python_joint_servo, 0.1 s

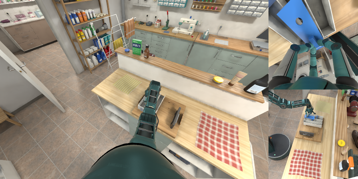R joints 17 40 60 10 -74 169, 588 -135 144, -22 10 -97, -97 8 22, 5, tips 0 -6 150, 18 11 152, -5 3 149. Torso joints 836. Base. Camera 110 -2 869, 66 -2 -75, -3 -100 0
arm.servo_j([0.303, 0.704, 1.042, 0.167, -1.297, 2.949])
arm.gripper.move(0.005)
arm.move_thumb(0.000, -0.006, 0.150)
arm.move_index(0.018, 0.011, 0.152)
arm.move_middle(-0.005, 0.003, 0.149)
torso.move(0.836)
base.move(0.000, 0.000, 0.000)

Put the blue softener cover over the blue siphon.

arm.servo_j([0.317, 0.707, 1.037, 0.166, -1.296, 2.949])
arm.gripper.move(0.034)
arm.move_thumb(0.000, 0.021, 0.130)
arm.move_index(-0.021, -0.012, 0.121)
arm.move_middle(0.026, -0.015, 0.119)
